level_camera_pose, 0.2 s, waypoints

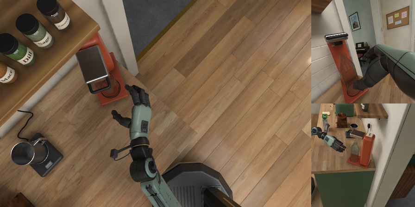R -117 876 143, -58 55 60, 52 -32 80, 90, tips 19 1 149, 27 111 150, 5 110 150, -16 110 145. Camera 1064, 1 99 15, 100 -1 0
R471719286442555560552468580090t500500500i500500500m500500500r500500500

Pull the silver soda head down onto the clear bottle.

R470713282447556563544454577084t500503499i500495500m500495500r500495500
